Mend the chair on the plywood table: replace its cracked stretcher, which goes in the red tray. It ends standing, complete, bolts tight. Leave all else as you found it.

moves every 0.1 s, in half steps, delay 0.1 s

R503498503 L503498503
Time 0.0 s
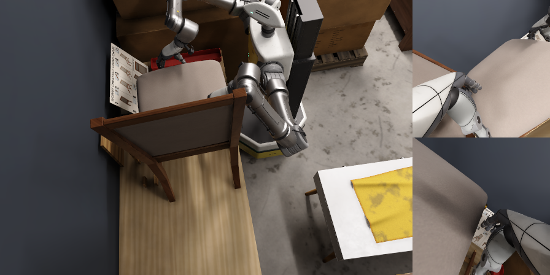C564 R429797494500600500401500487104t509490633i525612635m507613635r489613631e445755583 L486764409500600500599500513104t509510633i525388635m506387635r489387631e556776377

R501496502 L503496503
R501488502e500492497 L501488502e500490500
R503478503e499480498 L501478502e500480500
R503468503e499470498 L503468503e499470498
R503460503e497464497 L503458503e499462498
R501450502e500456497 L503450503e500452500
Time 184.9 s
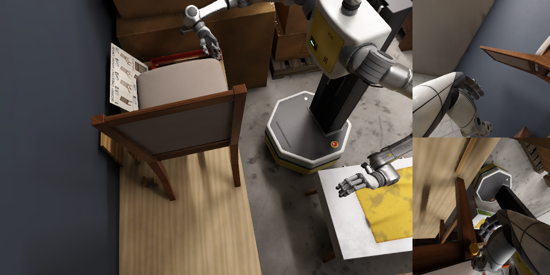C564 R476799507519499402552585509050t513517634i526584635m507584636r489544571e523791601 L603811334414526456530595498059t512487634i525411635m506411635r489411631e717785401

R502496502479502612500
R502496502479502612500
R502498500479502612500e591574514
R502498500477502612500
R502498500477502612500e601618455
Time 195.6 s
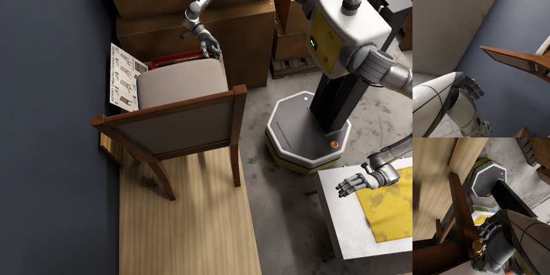C564 R477798504518500402568572512049t513518634i526582635m507584636r489544571e516761606 L603811334414526456530595498059t512487634i525411635m506411635r489411631e717785401

R500500518485500579500
R501498504482500607500
R504498501481502612500
R502498500481502614500
R502498500479502612500
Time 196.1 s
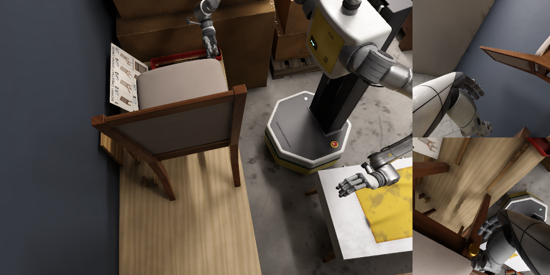C564 R476799507518500402498600500050t513518634i526584635m507584636r489544571e527756619 L603811335414526456530595498059t512487634i525411635m506411635r489411631e717785401

R502496500481502598500
R504496503485502581500e535494525
R504496501487502571500
R504498497485500571500e540578515
R506496497482498576500
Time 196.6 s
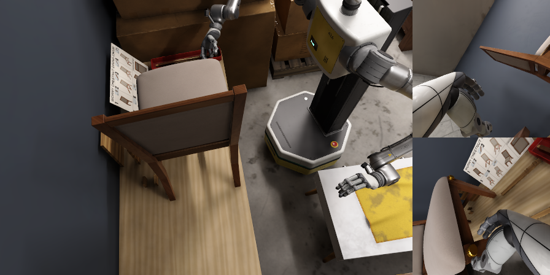C564 R476799507518501402428568487050t513518634i526584635m507584636r489544571e538756627 L603811334414526456530595498059t512487634i525411635m506411635r489411631e717785401

R503498504481502580500
R501500506480502592500
R501502504478502604500
R502500500477502612500
R502500498475502612500
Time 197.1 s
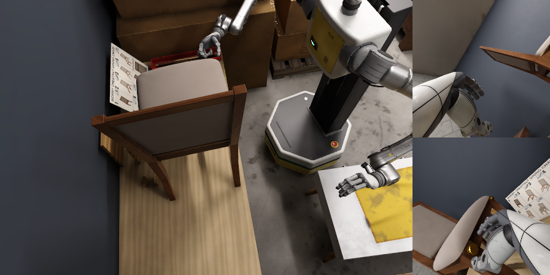C564 R476798508518502402402491481050t513518634i526584635m507584636r489544571e551789625 L603811335414526456530595498059t512487634i525411635m506411635r489411631e717785401

R502502498475500612500
R502502498477498614500
R502500498479498614500
R502500498479498614500
R503500496479498614500
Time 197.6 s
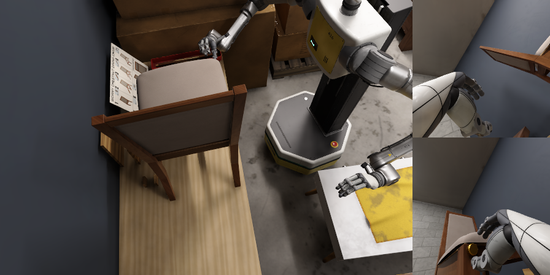C564 R476798508517501401458410492050t513518634i526584635m507584636r489544571e545806610 L603811335414527456530595498059t512487634i525411635m506411635r489411631e717785401

R503500496479496612500
R502498498479496612500
R502498498481496614500e424472435
R502498500481498614500
R502496500481496614500
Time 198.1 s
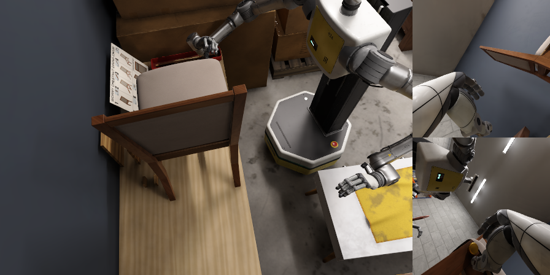C564 R476799507516500401555417509050t513518634i526584635m507584636r489544571e528807591 L603811334414527456530595498059t512487634i525411635m506411635r489411631e717785401

R502496500481496614500
R500496500483498613500
R497498520489498581500
R494498544495498538500
R494498544
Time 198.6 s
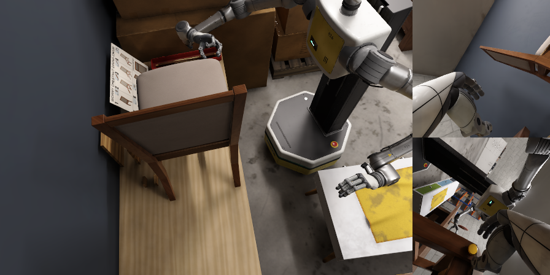C564 R476799510517499402598490517050t513518634i526584635m507584636r489544571e518797587 L603812334414526456530595498059t512487634i525411635m506411635r489411631e717785401

hold
hold
hold
hold
hold
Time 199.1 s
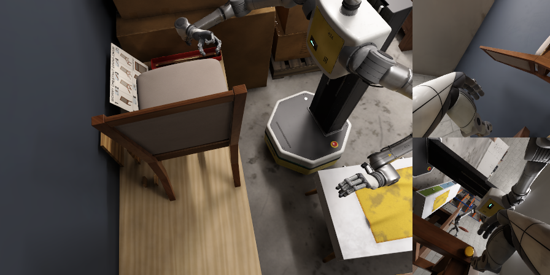C564 R475798514518499402598491518050t513518634i526584635m507584636r489544571e518796589 L603811334414526456530595498059t512487634i525411635m506411635r489411631e717785401

B501500500
B506499500
B516497500
B527495500
B536493501
B544492501
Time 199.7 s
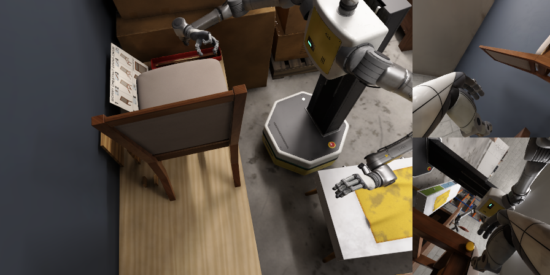C564 R470798513518499402598492518050t513518634i526584635m507584636r489544571e512796588 L598811334414526456530595498059t512487634i525411635m506411635r489411631e711785400

B552490501
B559489501
B563488501
B566488501
B567487501
